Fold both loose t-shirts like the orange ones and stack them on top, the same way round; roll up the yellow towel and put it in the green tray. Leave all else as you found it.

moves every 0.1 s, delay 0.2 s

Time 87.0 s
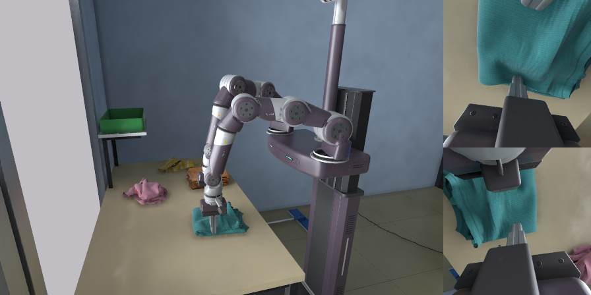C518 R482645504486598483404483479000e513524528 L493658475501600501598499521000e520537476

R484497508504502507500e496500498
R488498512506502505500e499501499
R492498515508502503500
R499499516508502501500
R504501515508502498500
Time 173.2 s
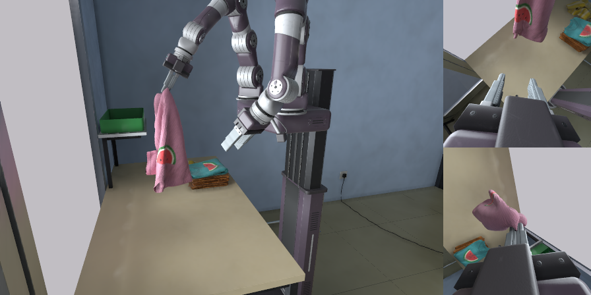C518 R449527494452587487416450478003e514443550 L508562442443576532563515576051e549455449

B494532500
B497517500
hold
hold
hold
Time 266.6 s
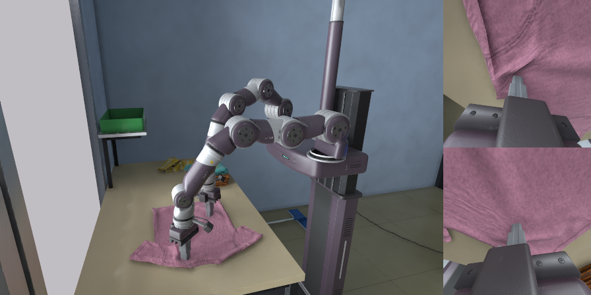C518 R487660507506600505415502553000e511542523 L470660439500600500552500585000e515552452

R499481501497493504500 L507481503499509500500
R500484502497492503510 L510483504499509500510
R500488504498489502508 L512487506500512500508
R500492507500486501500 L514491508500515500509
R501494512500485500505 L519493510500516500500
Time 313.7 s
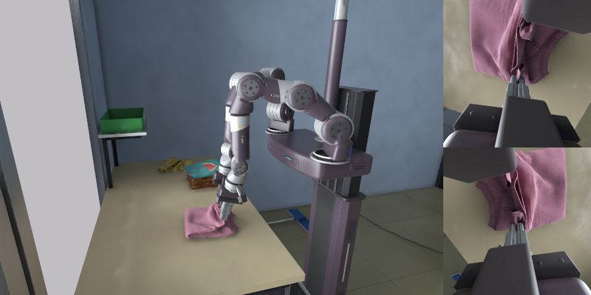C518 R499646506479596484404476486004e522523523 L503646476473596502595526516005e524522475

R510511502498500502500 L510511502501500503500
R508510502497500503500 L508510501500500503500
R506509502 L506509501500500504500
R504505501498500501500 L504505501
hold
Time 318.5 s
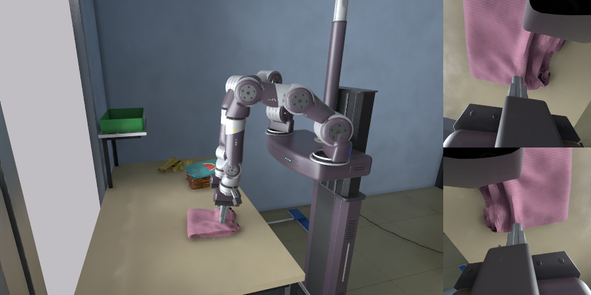C518 R495649507487599490402485485000e519524523 L500649477484599502597516516000e523524475

R492514499 L492515499
R495516500 L494516500
R497517500 L497517500
R499510500 L500511500
R500503500
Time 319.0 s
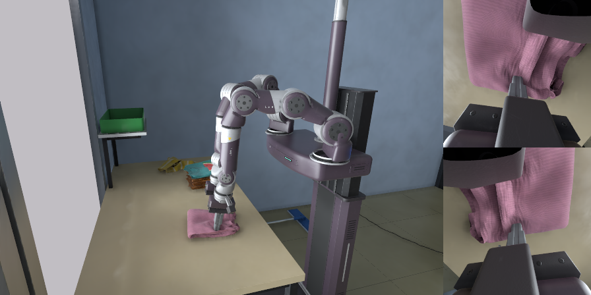C518 R490657507486599490402485485000e513531522 L495657476483599502597516516000e520531474

hold
hold
R505500501500499500500 L506503501499498500500
R510500502501497500500 L512503502500497500500
R513501503501497500500 L517504503500497499500
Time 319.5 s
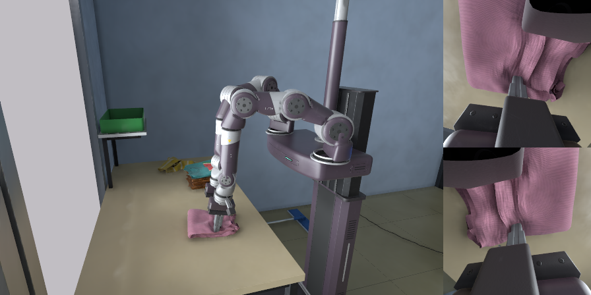C518 R490658507486598490402484485000e513534521 L495658476483598502597517516000e519533474

R513501504501497500500 L519503503500497499500
R513500504501497499500 L519503503501497499500
R513500503501497499500 L518504503501497498500
R513501503501496499500 L518503503500497498500
R513501503501496500500 L518503503500496498500
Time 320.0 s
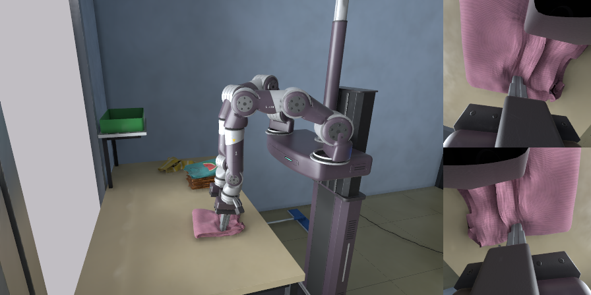C518 R496658508486599490404485479000e515533520 L503658478483598502596516522000e520532476

R513501503500497500500 L518504503501497498500
R512501503500497499500 L517503503501497499500
R508501502 L512503502
hold
R503501501 L504503500
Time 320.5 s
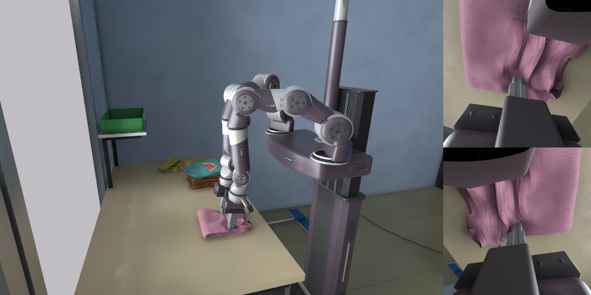C518 R501658509487599490405485473000e516533520 L510658479483599502595515528000e521532477

hold
B499500500
B491500500
B476500500
B461500500
B452500501
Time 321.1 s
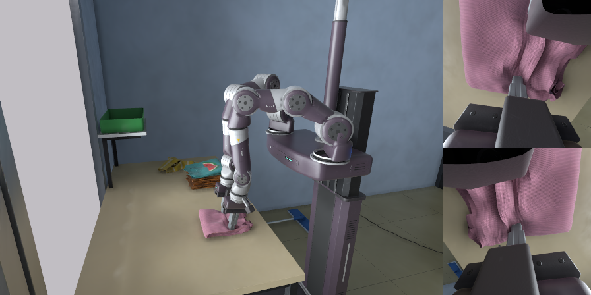C518 R502659509487599490405485473000e518532520 L510658479484599503595515528000e522532478

B450500501
B455500500
B466500500
B482500500
hold
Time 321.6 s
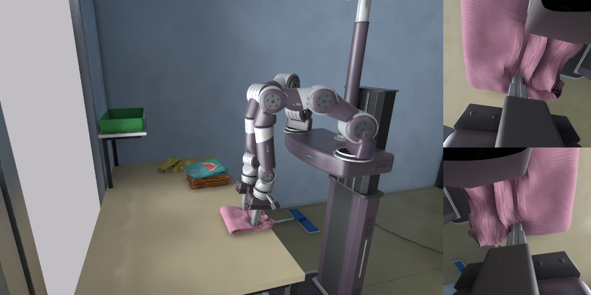C518 R527658516487599490405485473000e541533526 L535658486483599502595516528000e545532484

hold
hold
hold
hold
hold
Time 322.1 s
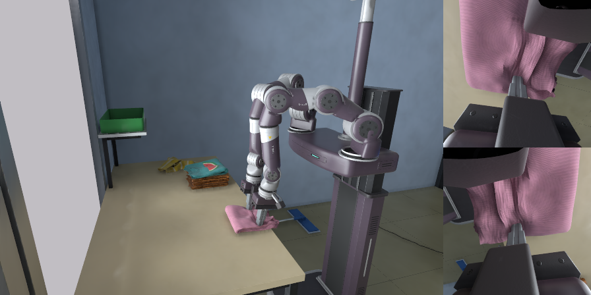C518 R530659516488599490405486473000e545533527 L539658487484599502595514528000e549532485

hold
R500500500 L500500500500500500500
hold
hold
hold
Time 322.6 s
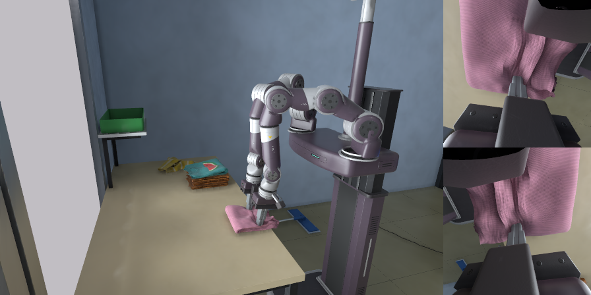C518 R530658516488599490405485473000e545533527 L539657487484599503595514528000e549532485

hold
R500488502499501501520 L501488497500500502520
R499476504498501502540 L502476494499501503540
R498470505498501503500 L504471494499501503500
R499472505498501503500 L503472495500501503500
R500482503 L502482497
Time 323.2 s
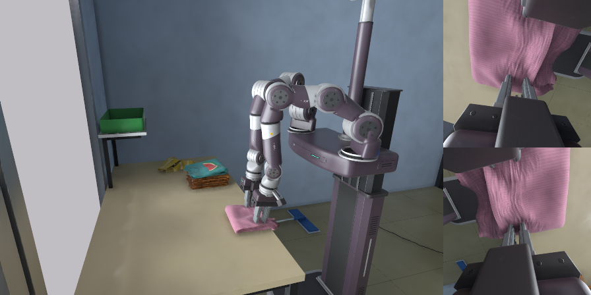C518 R529652517486598489405483474040e547525530 L539651485482598502595517527040e552524484

hold
hold
hold
L501499500
hold
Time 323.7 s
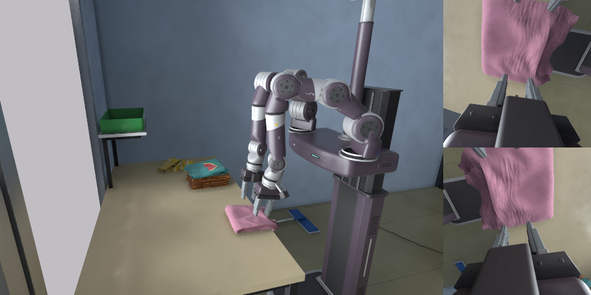C518 R529646518484598487405481475040e548521532 L539645484480598503595519526040e554520482

hold
hold
hold
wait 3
B498500500
B490500500
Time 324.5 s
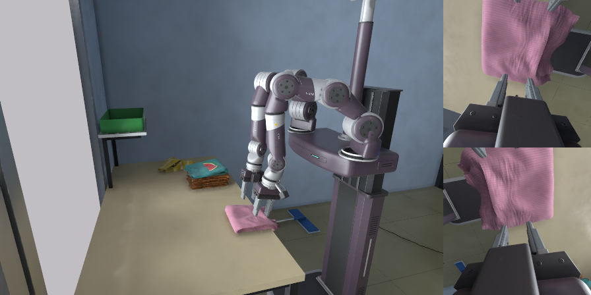C518 R529646518484598487405481475040e548521532 L539645484480598503595519526040e554520482

B477501500
B464502499
B453502499
B445502499
B440503499
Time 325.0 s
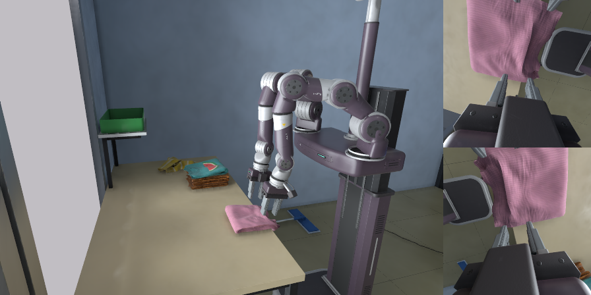C518 R540646521484598487405481475040e557521534 L550645487480598503595519526040e563520485

B438503499
B439503499
B443503499
B450502499
B460502500
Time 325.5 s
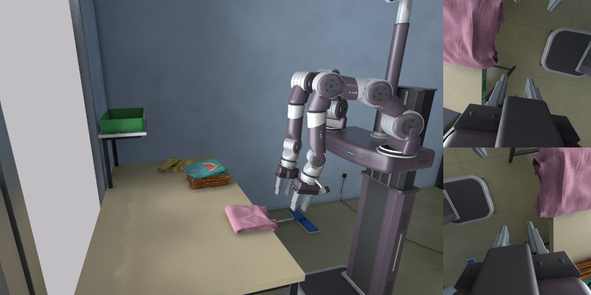C518 R575646529484598487405481476040e594521543 L585645495480598503595519526040e599520493

B472501500
B485501500
hold
hold
hold
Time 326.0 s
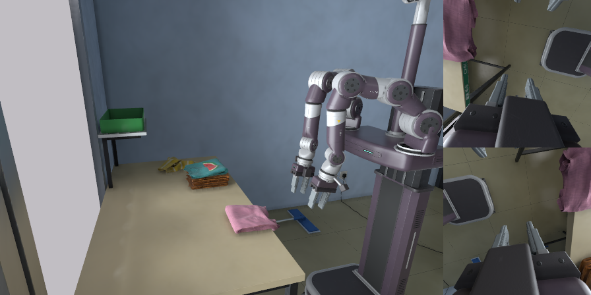C518 R588646532483598487405481476040e606521545 L599645498479598503595519526040e612520496

hold
hold
hold
hold
hold
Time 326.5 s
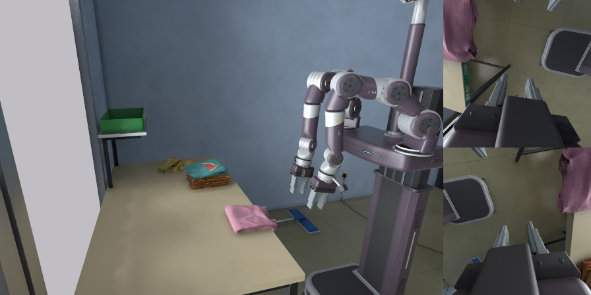C518 R587646532484598487405481476040e606521545 L598645498480598503595519526040e612520496

R500500500
R501505500e500506500 L501505500e500506500
R502513500e500514500 L502513501e500514500
R501520501e499521500 L501520500e499521500
R500524500e498525499 L501524500e498525500
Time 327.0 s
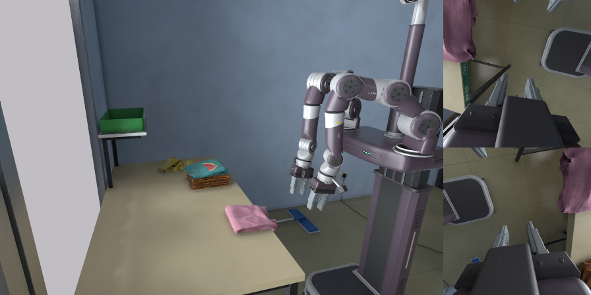C518 R587648532484598487405481476040e606522545 L598647497480598503595519526040e612521496

R500525500e498526499 L501525500e498526500
R501522500e500522500 L500522500e500523500
R502519501e501520501 L501519500e501520500
R502513501e502515502 L501513501e503514500
R501506500 L501506501
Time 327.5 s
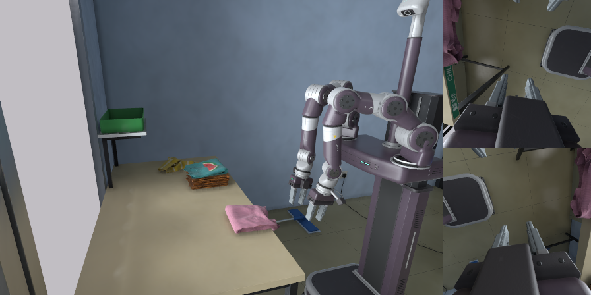C518 R587662532484598487405481476040e606537545 L598661497480598503595519526040e611536496

L501501500
hold
hold
hold
R494499501496499507507 L494500499500501508507
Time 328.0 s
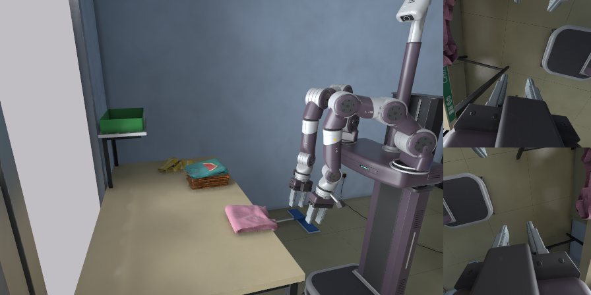C518 R587664532484598487405481476040e606538545 L598663497480598503595519526040e612537496

R488498501492498514513 L488500497499502516513
R486498501491498517500 L486499496499502519500
R486498500491498517507 L486499497499501520507
R486499498491498517500 L486499497499501520500
R487499497491498518506 L486499497498502520506
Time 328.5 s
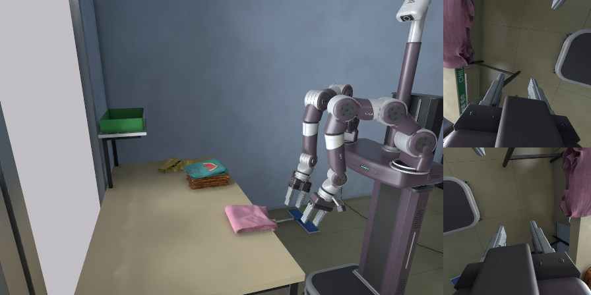C518 R582663532466591477411461476060e606541547 L592663496459591503589539523060e612541495

R488499496493499517500 L487500497497501519500
R489500496494500516506 L488501498496500517506
R489500495495500516500 L489501498496500516500
R489501496496500516507 L488500498495500516507
R489501496496500516500 L488500497495500516500
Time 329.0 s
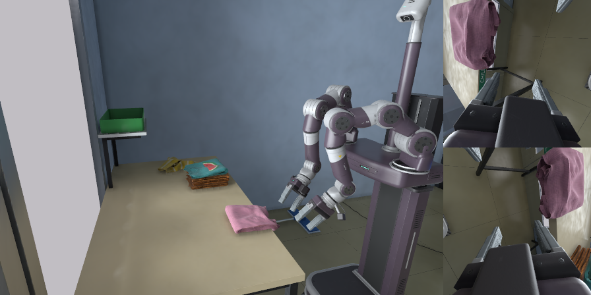C518 R575663530441573466428433481072e606551548 L585663495432573500572567519072e610553496

R489501496495500516506 L489501498495499516506
R489501495495500515500 L489500498496499516500
R489501495496500515500 L488500498495500515500
R488500495496501516500 L487499498495500516500
R488499495495501516504 L488499498495499516504
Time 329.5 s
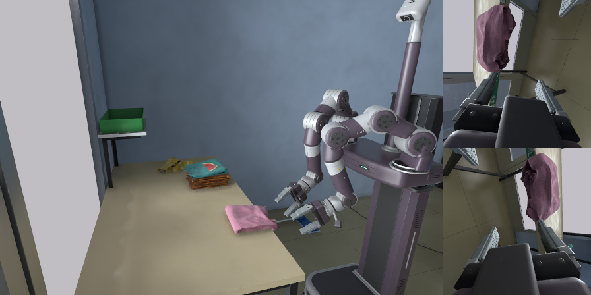C518 R568664528424551461450415486085e606565546 L578664494414551495550586514085e610568499

R488499495495501516500 L488499498495498516500
R488499495496501516503 L487499498495499516503
R487499494496502516500 L486498498496499516500
R487499493495502516500 L485498498496499516500
R486498493495501516500 L485498498495499516500
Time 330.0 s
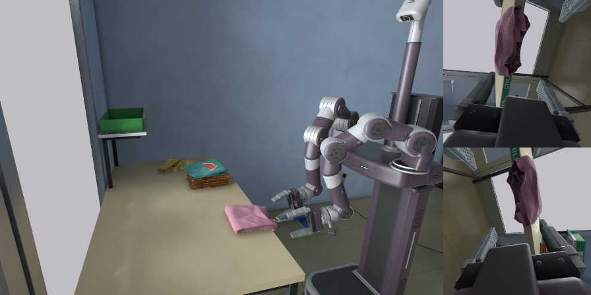C518 R561664525412524460477403494092e608580545 L570664492403523490523597506092e611583501

R487498494496501515500 L486498498495499515500
R493499497498501509500 L492499499497499509500
R499499499499500503500
hold
hold
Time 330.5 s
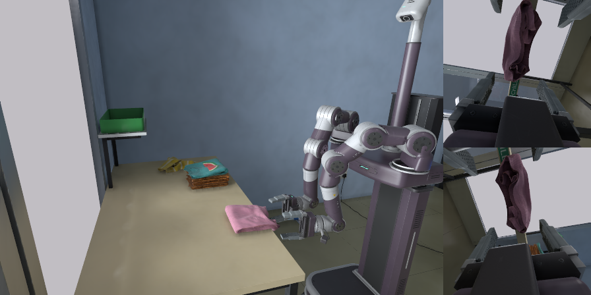C518 R555664522408500461500400500092e610595545 L563664492401500488500600500092e613596500

R488500496 L488499497
R477499492500500501500 L476498495500500501500
R475499491 L474498494
R480498493500500501500 L480498495500500501500
R487497495 L486497497
